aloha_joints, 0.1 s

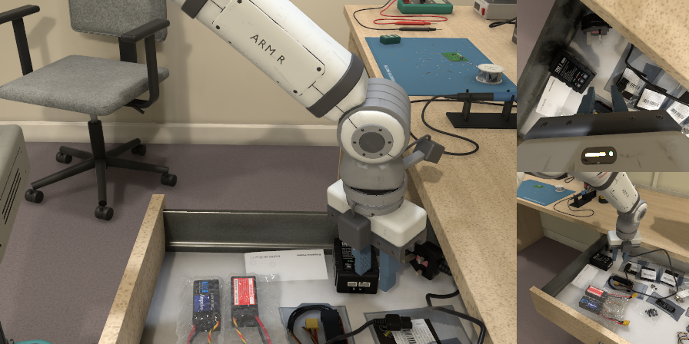R joints -74 59 71 12 44 -53, 222 678 64, -11 15 -98, 88 47 -3, 29. Torso joints 394. Camera 749 425 522, -86 17 -49, 19 98 0
[-1.289, 1.024, 1.237, 0.211, 0.776, -0.917, 0.27, 0.394]

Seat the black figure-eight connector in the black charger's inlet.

[-1.284, 1.032, 1.228, 0.185, 0.761, -0.740, 0.27, 0.394]
